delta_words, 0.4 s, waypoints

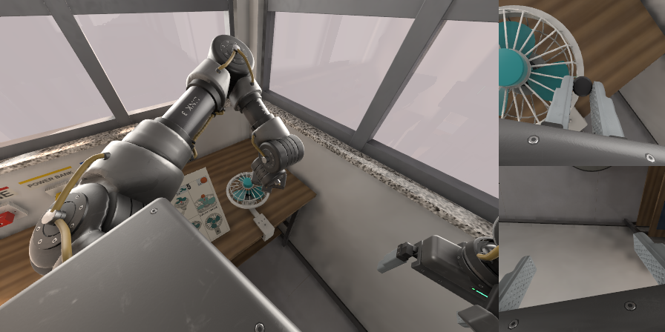R 312 373 56, 0 100 0, -77 0 64, 110. L 76 506 411, 12 88 47, 97 -1 -24, 20. Base. Head 40 45. Camera 708, 0 70 71, 100 0 0

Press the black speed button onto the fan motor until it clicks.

R right 0 L left 10 down 34 near 93 ccw 3 tipleft 1 close 20 B500500500
